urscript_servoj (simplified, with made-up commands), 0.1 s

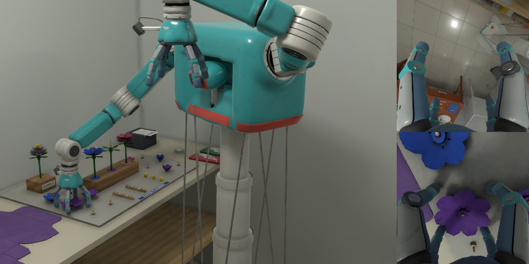R joints 26 34 -38 59 47 -68 -130, 442 -384 824, 0 -1 -100, -83 56 -1, 96, tips 0 -54 123, 55 0 123, 0 55 123, -55 0 123. L joints 89 72 -55 99 -71 111 -38, 425 313 1393, 0 0 -100, 0 -100 0, 126, tips 0 73 123, 73 0 123, 0 -73 123, -73 0 123. Torso joints 672. Base. Camera 1009 1225 1590, -55 -78 -29, -82 57 0
right: servoj([0.4603, 0.6013, -0.6668, 1.0270, 0.8175, -1.1834, -2.2727])
right: rq_move(62)
right: set_thumb([0.000, -0.054, 0.123])
right: set_index([0.055, 0.000, 0.123])
right: set_middle([0.000, 0.055, 0.123])
right: set_ring([-0.055, 0.000, 0.123])
left: servoj([1.5574, 1.2631, -0.9545, 1.7318, -1.2447, 1.9425, -0.6670])
left: rq_move(0)
left: set_thumb([0.000, 0.073, 0.123])
left: set_index([0.073, 0.000, 0.123])
left: set_middle([0.000, -0.073, 0.123])
left: set_ring([-0.073, 0.000, 0.123])
set_torso([0.672])
set_base([0.000, 0.000, 0.0000])

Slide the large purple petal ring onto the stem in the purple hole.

right: servoj([0.4590, 0.6010, -0.6674, 1.0276, 0.8162, -1.1822, -2.2707])
right: rq_move(66)
right: set_thumb([0.000, -0.051, 0.123])
right: set_index([0.053, 0.000, 0.123])
right: set_middle([0.000, 0.053, 0.123])
right: set_ring([-0.052, 0.000, 0.123])
set_base([0.000, 0.000, 0.0005])
